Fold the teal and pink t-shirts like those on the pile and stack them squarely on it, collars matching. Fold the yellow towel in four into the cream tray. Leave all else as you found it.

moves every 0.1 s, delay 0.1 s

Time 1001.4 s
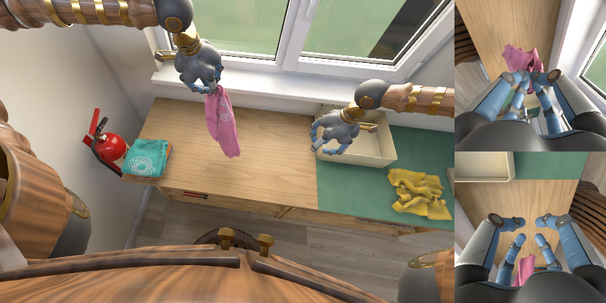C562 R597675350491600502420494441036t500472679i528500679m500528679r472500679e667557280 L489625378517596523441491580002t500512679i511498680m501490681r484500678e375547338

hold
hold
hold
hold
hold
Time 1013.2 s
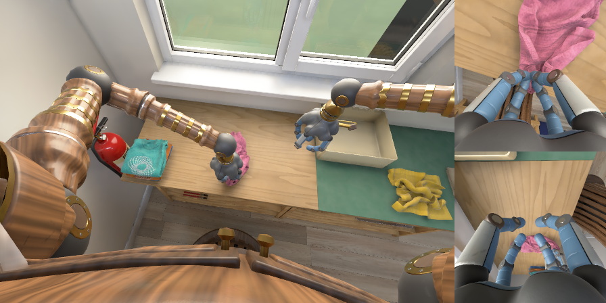C562 R584680356491600502419494442036t500472679i528500679m500528679r472500679e661563293 L504720332504600501549497587002t500511678i511499680m501490681r484501678e411603350

L498507492499500500500
hold
hold
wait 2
Rt500498500i502500500m500502500r498500500 Lt500475483i461501470m499539469r535499475
L499498499t500485489i473501480m499526481r525499483
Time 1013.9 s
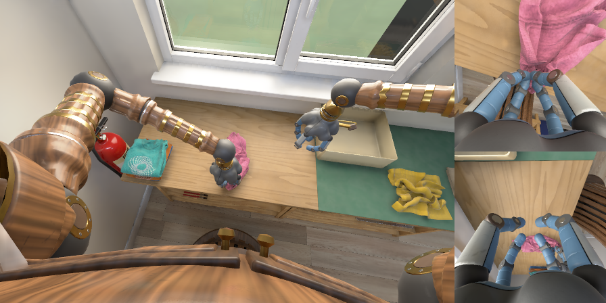C562 R584680356491600502419494442037t500471679i529500679m500528679r472500679e661563293 L504722330504600500549499587002t500511678i511499680m501490681r484501678e411604350

Ri501500500 L499497499t500503497i498501493m499501492r503499495
Lt500517500i516502499m499480500r488499500
L499498500t500519502i519502500m499477501r485499502
L499497500t500516502m499480501r484499503
Lt500505500i508500501m500493499r493500501
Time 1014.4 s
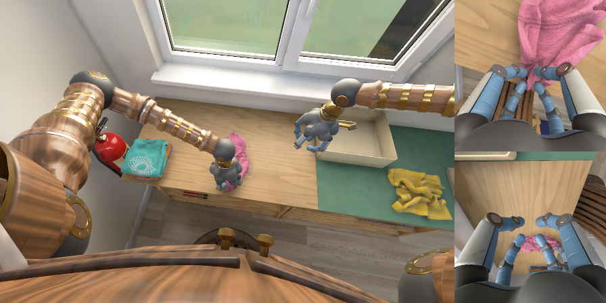C562 R584680356491600502419494442040t500470679i530500679m500530679r470500679e661563293 L504721330504600500549499587037t500529679i526500678m500472680r473500678e411604350

L499497499m500500499r499500500
R496501499 L498491500500497500500i498500499r502500499
R493503499 L496483503500494500500t500493498i490500496m500509497r510500496
R490506499 L494477506499492499500t500488495i482500492m500517492r518500492
R489507500 L492474508499489499500t500486493i479500489m500521489r521500489
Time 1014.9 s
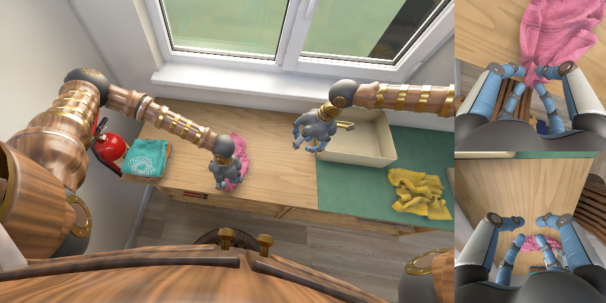C562 R582682356491600502419493442040t500470679i530500679m500530679r470500679e659565294 L503714331504600499542499591028t500524676i521500675m500477675r478500675e407600350

R486508500 L489476512499486499500t500505503i509500504m500493504r492500504
R484509500 L486479516499484499500
R482510500 L482483520499483499500t500510505m500486507
R482509501e489510514 L479484523498482499500
R481509500e489508514 L476486526498481499500
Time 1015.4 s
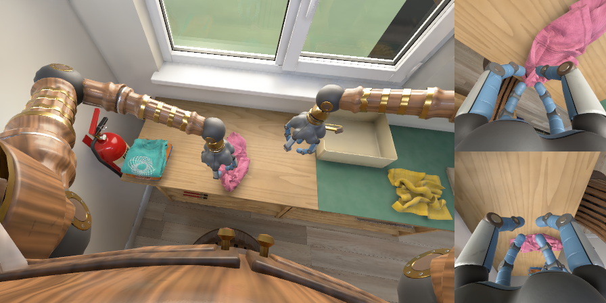C562 R574687356491600501419493442040t500470679i530500679m500530679r470500679e656570299 L496704340506600499516500599038t500529679i529500678m500471679r471500678e396596346

R482510500500500501500 L475488529499481499500
R482510500 L475491530499482499500
R482510500 L477493531499482500500
R482510500 L480496530498482500500
R483510500 L483498531498482499500
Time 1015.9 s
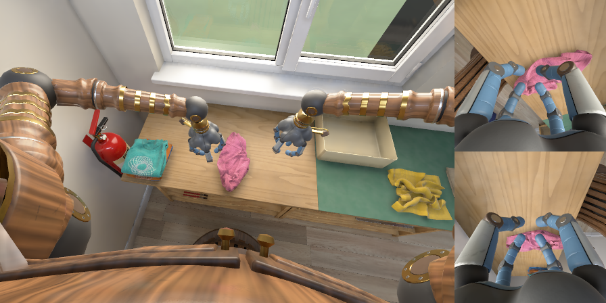C562 R564693357490600501419493442040t500470679i530500679m500530679r470500679e650577306 L482699358508600498476504597040t500530679i530500679m500471679r471500679e381592338

R483510499501500501500 L485499532499483499500
R483509499 L487500533499483500500
R485508499e488507511 L490501531499485500500
R486508499e488506511 L492501528499487500500
R489506499e491508507 L494502523500489500500
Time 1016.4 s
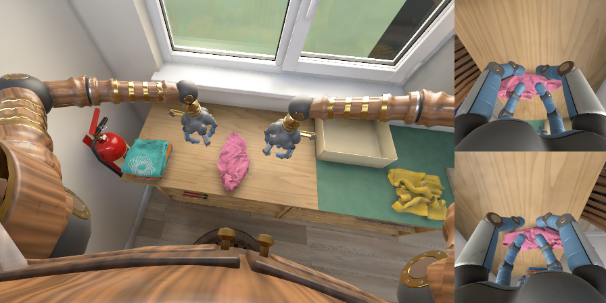C562 R556698357489599502419492442040t500470679i530500679m500530679r470500679e645581310 L476699375510599498451507587040t500530679i530500679m500471679r471500679e379594335

R492504498 L497501517500492500500
R497501499 L499500509
L500499502501499500500
hold
hold
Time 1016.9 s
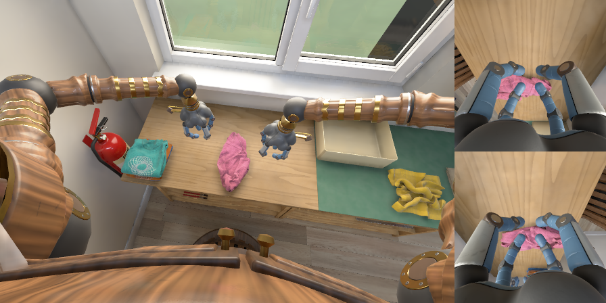C562 R553700357489599502419492442040t500470679i530500679m500530679r470500679e643583312 L475700381510599498442508581040t500530679i530500679m500471679r471500679e380595336

hold
hold
hold
R501500499 L501499499
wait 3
R494501499 L502500499
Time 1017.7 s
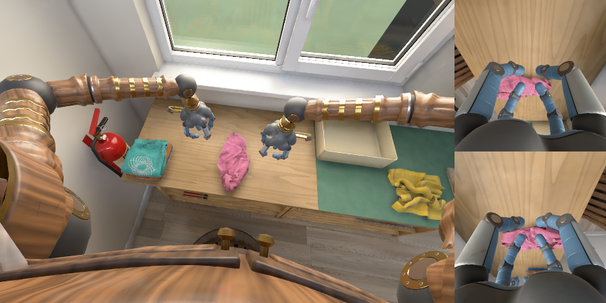C562 R553700357489599502419492442040t500470679i530500679m500530679r470500679e643583312 L475700381510599498442507581040t500530679i530500679m500471679r471500679e380595336

R488503499 L504501499
R482505499 L506502499499500500500
R478507499 L507503500
R475510499 L509504500499500500500
R474512499e477512515 L511505499499500500500
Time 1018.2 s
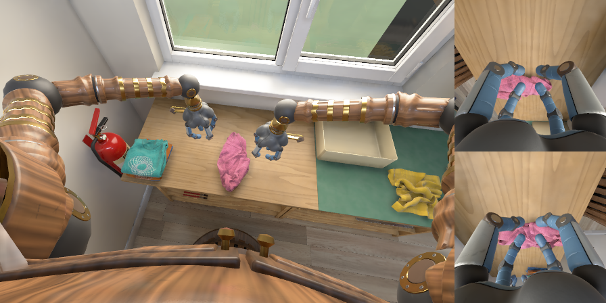C562 R544703357489599502419492442040t500470679i530500679m500530679r470500679e638587315 L478701382510599497442508581040t500530679i530500679m500471679r471500679e382596337

R475514498 L512506499499500501500
R477515498 L512506500499500501500
R478516498500500499500 L513506500499500500500
R479517499 L513507500499500500500e515505508
R480520499500500498500 L514509500499500500500e517506508
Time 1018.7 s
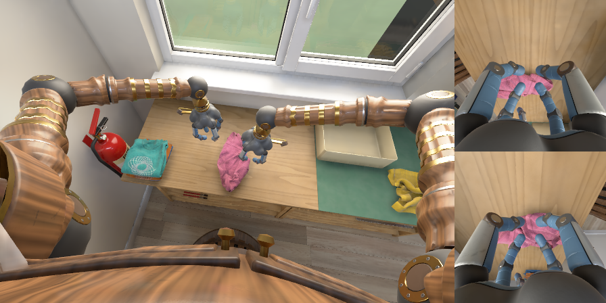C562 R531712357490600501419493442040t500470679i530500679m500530679r470500679e626595322 L484705382510599495442510581040t500530679i530500679m500471679r471500679e389600340

R483522498500500498500 L514509500499500500500e517507507
R489522498500500498500 L511507499
R496521499501500498500 L507505499
R499518499 L504503499
R500513498500500499500 L503501499
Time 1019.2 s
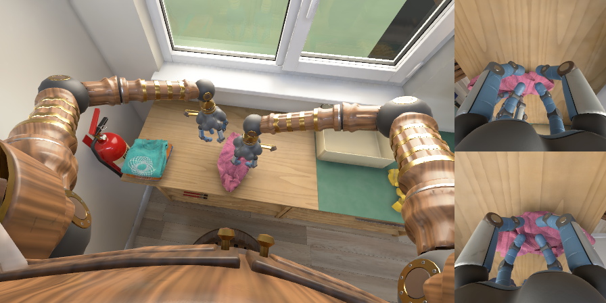C562 R525724357494600501419496442040t500470679i530500679m500530679r470500679e615603325 L490709382510599493442511581040t500530679i530500679m500471679r471500679e396602343

R501507498
hold
hold
hold
R500499499
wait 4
Rt500503500i497500500m500497500r503500500
R500500499t500505500i495500500m500495500r505500500
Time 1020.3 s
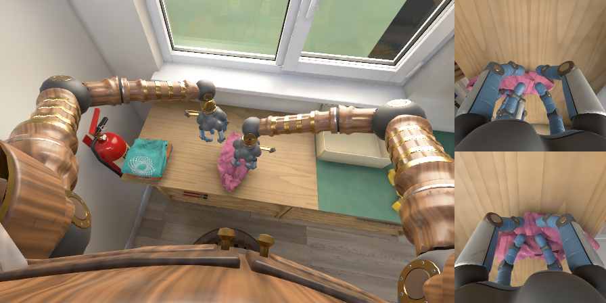C562 R525727357495600501419496442040t500470679i530500679m500530679r470500679e613605325 L490710382510599493442511581040t500530679i530500679m500471679r471500679e396602343

R499500499t500505500i495500500r505500500
Rt500505500i494500500m500495500r506500500
R499499499t500505500i494500500m500495500r506500500
Rt500505500i494500500m500495500r506500500
Rt500505500i494500500m500494500r506500500
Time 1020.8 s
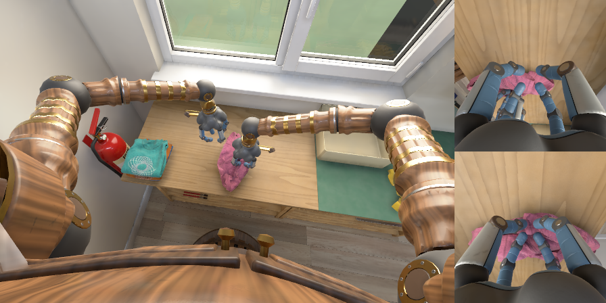C562 R524727357495600501419496442023t500479679i521500680m500522679r479500679e613605325 L490710382510599493442511581040t500530679i530500679m500471679r471500679e396602343

R500500499t500505500i494500500m500494500r506500500
Rt500505500i493500499m500494499r507500499
R499499499t500505500i493500499m500493499r507500499
Rt500506500i493500499m500494499r507500499
Rt500506499i493500499m500494499r506500499
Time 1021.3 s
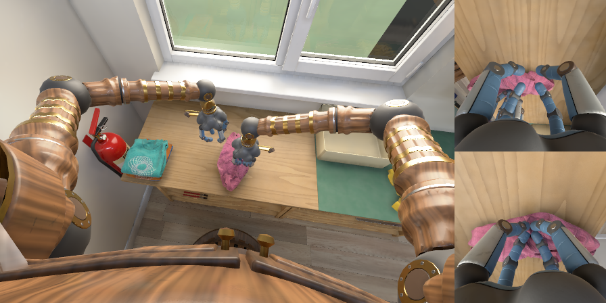C562 R523727357495600501419496442010t500486680i514500680m500515680r486500680e613606325 L490710382510599493442511581040t500530679i530500679m500471679r471500679e396602343

R500500498t500507499i493501499m500493499r508500499
R499500498t500508498i491501500r503499498
Rt500503498i490501499m500496498
Rt500509495i486501495m500489494r513499494
Rt500518489i475501481m501475484r528498484
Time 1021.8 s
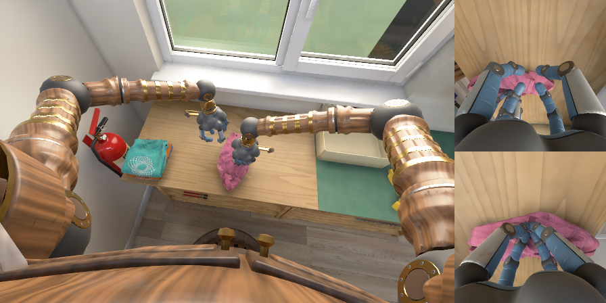C562 R523727357495600501419496442006t500488681i510500683m500514681r486501681e612606325 L490710382510599493442511581040t500530679i530500679m500471679r471500679e396602343

Rt500527483i463500469m500463474r540499473
Rt500530480i459500464m500459469r543499467
Ri459500466
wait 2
R501499499
R502495499 L502500499
R502492498e502493502 L503501498
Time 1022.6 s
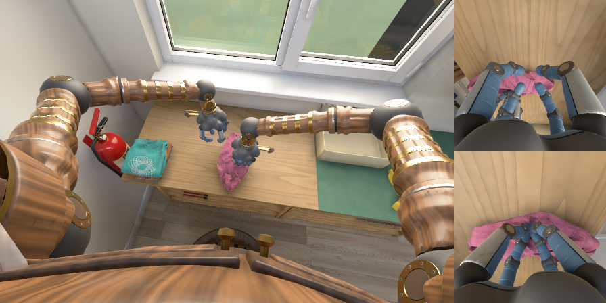C562 R523727357495600501419496442001t500491680i509500681m501512680r488502681e612606325 L490710382510599493442511581040t500530679i530500679m500471679r471500679e396602343

R504488497 L506502498
R506485496500501500500r542498468 L508503498
R509486496500504501500m499461470 L509503498
R511488495500508502500 L510504498500500501500
R514490494500509502500 L511505497
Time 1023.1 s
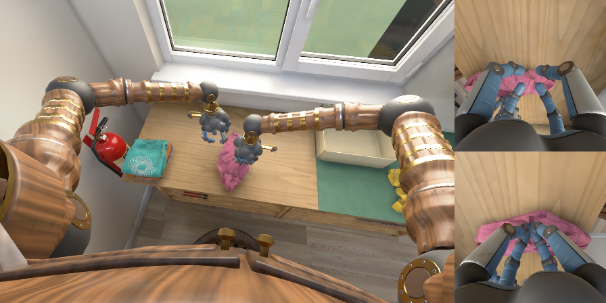C562 R526721356494600501417496444001t500491680i509500681m501512680r488502681e617602325 L493712382510599493442511581040t500530679i530500679m500471679r471500679e399604344

R515491494499509502500 L512505497
R517493493499510502500 L512505497
R518495493500510502500 L512506497501500501500
R516497494500507502500 L510505498
R512498495499505501500e510499493 L507503498
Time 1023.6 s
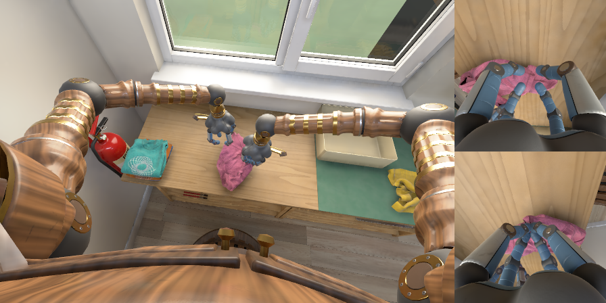C562 R535716353490600502408492462001t500491679i509500681m501512680r488503681e630602316 L500715381508599493442510581040t500530679i530500679m500471679r471500679e406607346

R506499497e504498498 L503501498
Re500499501 L500500499
R499499499500500500500
R499499499
hold
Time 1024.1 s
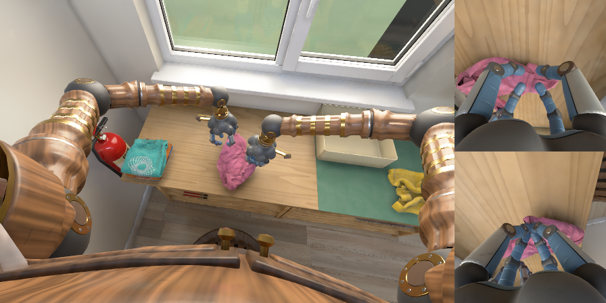C562 R537716352490599501407491465001t500491679i509500681m501512680r488503681e631601315 L501716381508599494442510581040t500530679i530500679m500471679r471500679e407607346

hold
L503502498
L505505497
L506509496501500501500e512503503
L506512496502500501500
